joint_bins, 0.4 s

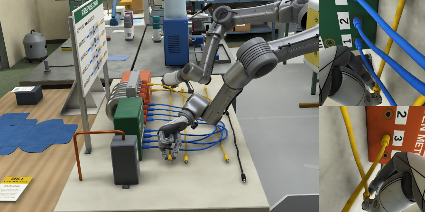R joints 77 44 -118 88 27 -82 76, 731 -364 33, 2 -82 -58, 100 -1 5, 0, tips 16 38 135, 20 62 136, 7 48 75, -11 43 66. L joints 79 44 -121 87 29 -80 78, 733 380 33, 0 82 -58, -100 -3 -5, 0, tips 16 -38 135, 18 -61 136, 7 -48 74, -10 -43 65. Torso joints 766. Base. Camera 703 1627 724, 4 -93 -37, -100 -2 -5

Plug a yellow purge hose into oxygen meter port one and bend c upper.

131 131 129 133 130 126 126 0 128 124 130 128 131 130 128 128 124 128 129 125 134 130 125 133 131 128 128 1 127 141 135 126 115 136 128 128 126 128 127 126 129 128 128 128
